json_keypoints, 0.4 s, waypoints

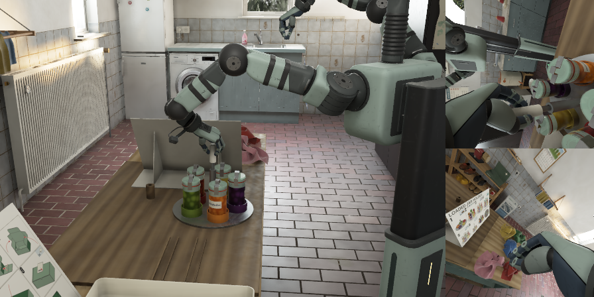R 594 -49 566, 0 0 -100, 83 55 0, 0, tips 13 35 104, 20 42 105, 5 42 106, -8 35 51. L 405 414 226, 33 -35 -87, 71 71 -2, 14, tips 13 -25 104, 19 -51 105, 5 -53 105, -9 -36 47. Base. Camera -842 1188 720, 80 -52 -31, -55 -84 0
{"right": {"points": [593.5, -48.2, 685.7, 585.5, -54.1, 565.7, 602.2, -43.1, 565.7], "thumb": [12.6, 35.0, 104.4], "index": [20.1, 41.5, 105.1], "middle": [5.5, 41.5, 105.5], "ring": [-8.3, 34.8, 50.8]}, "left": {"points": [365.4, 456.8, 330.9, 417.3, 426.3, 225.8, 393.3, 402.2, 226.4], "thumb": [12.6, -25.1, 104.0], "index": [19.0, -50.7, 104.6], "middle": [5.4, -52.7, 105.2], "ring": [-9.1, -36.5, 46.6]}, "base": [0.0, 0.0, 0.000]}

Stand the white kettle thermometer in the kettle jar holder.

{"right": {"points": [593.7, -48.6, 685.5, 585.7, -54.4, 565.5, 602.4, -43.4, 565.5], "thumb": [13.4, 38.7, 103.0], "index": [18.9, 39.9, 104.9], "middle": [5.3, 39.7, 104.7], "ring": [-8.3, 34.9, 50.8]}, "left": {"points": [364.8, 456.5, 307.1, 412.0, 421.2, 202.1, 397.8, 406.9, 202.4], "thumb": [14.4, -39.1, 99.1], "index": [18.0, -43.6, 101.9], "middle": [5.1, -45.7, 103.1], "ring": [-9.0, -36.6, 46.6]}, "base": [0.3, 0.0, 0.000]}
